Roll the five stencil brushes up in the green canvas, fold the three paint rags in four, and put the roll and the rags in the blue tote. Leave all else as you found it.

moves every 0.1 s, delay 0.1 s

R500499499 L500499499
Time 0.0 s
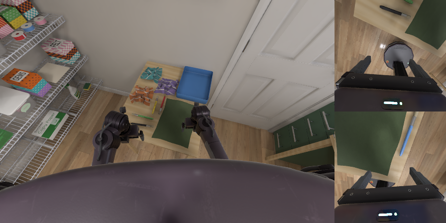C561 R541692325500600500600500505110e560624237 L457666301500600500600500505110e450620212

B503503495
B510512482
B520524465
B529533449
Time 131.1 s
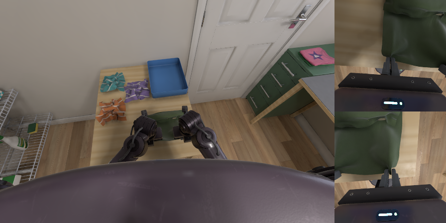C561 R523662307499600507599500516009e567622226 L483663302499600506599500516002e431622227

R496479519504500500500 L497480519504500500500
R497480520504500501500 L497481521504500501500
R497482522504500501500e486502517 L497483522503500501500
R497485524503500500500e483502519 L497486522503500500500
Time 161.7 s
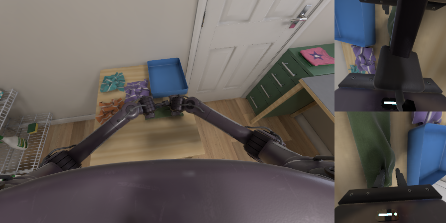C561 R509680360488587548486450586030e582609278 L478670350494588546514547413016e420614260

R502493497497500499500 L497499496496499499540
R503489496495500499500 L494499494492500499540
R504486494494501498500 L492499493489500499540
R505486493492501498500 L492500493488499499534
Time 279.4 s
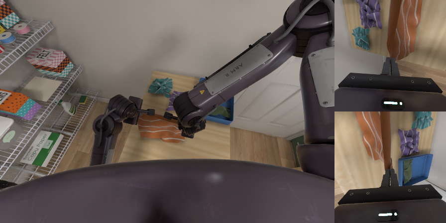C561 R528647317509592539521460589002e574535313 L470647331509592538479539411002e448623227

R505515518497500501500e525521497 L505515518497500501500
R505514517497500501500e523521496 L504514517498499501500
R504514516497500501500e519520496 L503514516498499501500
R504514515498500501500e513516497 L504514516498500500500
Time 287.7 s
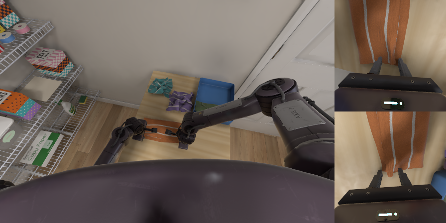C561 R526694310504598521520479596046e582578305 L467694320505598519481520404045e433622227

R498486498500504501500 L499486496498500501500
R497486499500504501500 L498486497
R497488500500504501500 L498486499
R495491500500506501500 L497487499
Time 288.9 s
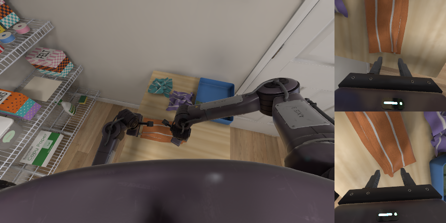C561 R519684312505598521555480581059e581580305 L463678321505598518484519403045e443623224

R489495503502517503500 L493485504501498500500
R489495504502517504500 L493486504501498499500
R489495504502518504500 L493486504501498499500
R489496504502518504500 L493486503501498500500
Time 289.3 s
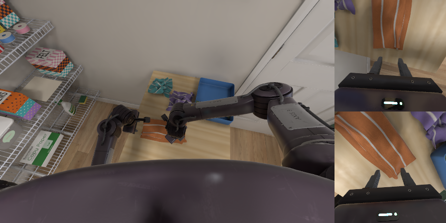C561 R514682314505597522576482563059e578583304 L460672323505598520486520403045e448623224

R488496505502518504500e491505500 L492486504501498500500
R489496504502518504500e491504500 L492487504501498499500
R489496504502518504500e492505499 L493487505502498499500
R489497504502518504500e492506499 L493488504
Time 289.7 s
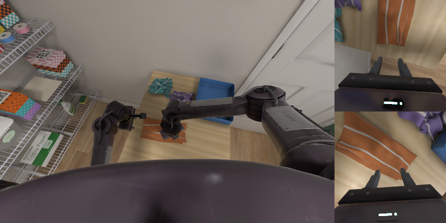C561 R509681316506597524592486536059e574586303 L456665326505597522490523403045e452623225

R489497504502517504500 L493488503501498500500
R490497504501516504500 L494489503
R491497504501516504500 L494490503501498499500
R492497503502514504500 L494491503
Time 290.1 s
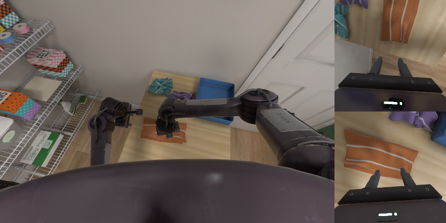C561 R504680318506597524599491514059e571589302 L454661327505597523492524403045e456623227

R492497502502513503500 L495491503501499500500
R493498502502512503500 L496491503501499500500
R494498502501510503500 L496493502501499500500
R496499502501508502500 L497494501501499500500
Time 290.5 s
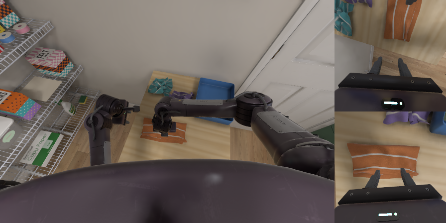C561 R501679320506597525600496492059e569591301 L451657329506597525494525403045e458623229

R496498501501507502500 L498495501
R497498500501505501500 L498496501500499499500
R498499500500503501500
hold
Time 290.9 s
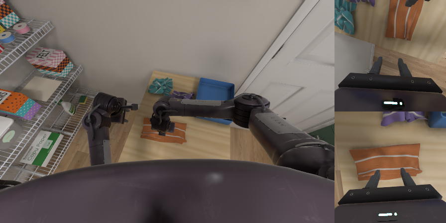C561 R499678320506597525599498484059e567592301 L450656330506597525495525403045e460622231

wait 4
L501499499
hold
hold
hold
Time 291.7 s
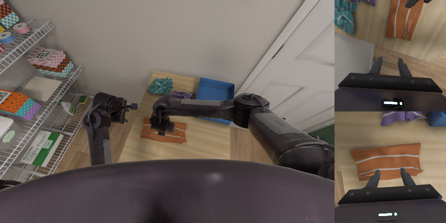C561 R499679320506597525599498484059e567592301 L450656330506597525495525403045e460623230

R500503501
R499508503499500500500
R498514504498500501500
R497519506497500501500e496510493
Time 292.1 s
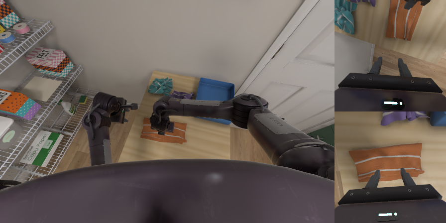C561 R498683322505597523599499484059e567592300 L450656330506597525495525403045e460623231

R497521506497500501500e495514490
R497521506497500501500e495512490
R498517505e495508494
R500513503
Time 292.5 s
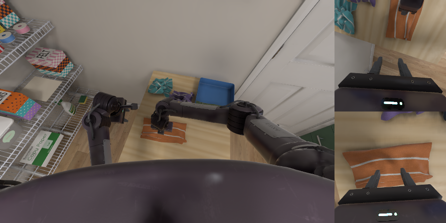C561 R497691325505598519599499484059e564598297 L450656330506597525495525403045e460623230

R501511502500500500500
R501510502
R500508501
R500506501
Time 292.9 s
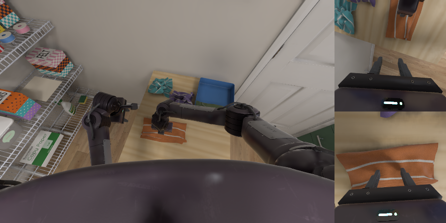C561 R497696326505598519599498484059e563598296 L450656330506597525495525403045e460623230

R501505501
R501503500
hold
hold
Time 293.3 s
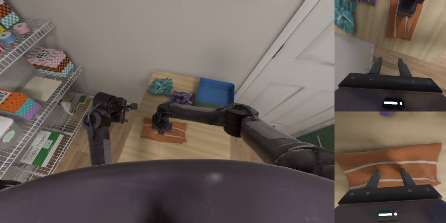C561 R497698327504598519599499484058e562599296 L450656330506597525495525403045e460622231

R501500500500500500497
hold
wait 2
R501500499500500500497
hold
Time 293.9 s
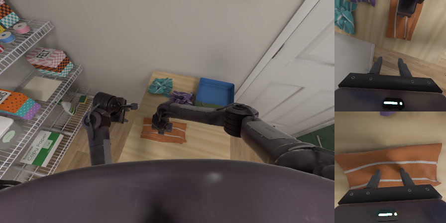C561 R497698327504598519599499484053e563599296 L450656330506597525495525403045e460623231

R501500499500500500497
hold
R501500499500500500497
hold
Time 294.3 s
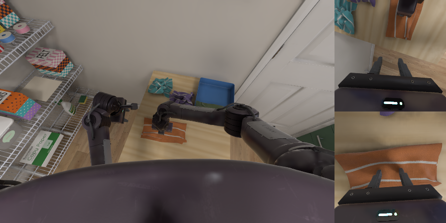C561 R497698327504598519599499484047e563599296 L450656330506597525495525403045e460623231

R501500499500500500497
hold
R500499499500500499497
hold
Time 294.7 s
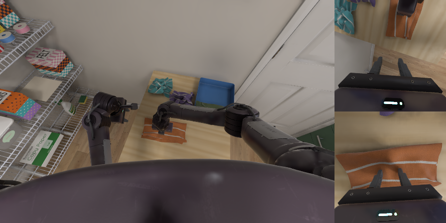C561 R497697327504598519599499484041e563599296 L450656330506597525495525403045e460623231

R500500499500500500497
hold
R501500499500500500497
hold
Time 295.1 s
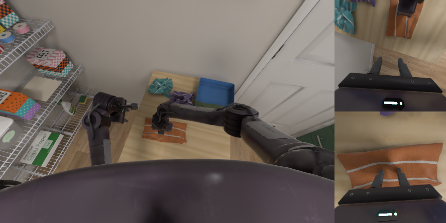C561 R497698327504598518599499484035e562599296 L450656330506597525495525403045e460623231

R501500500500500500497
hold
R501499500501500500497
hold
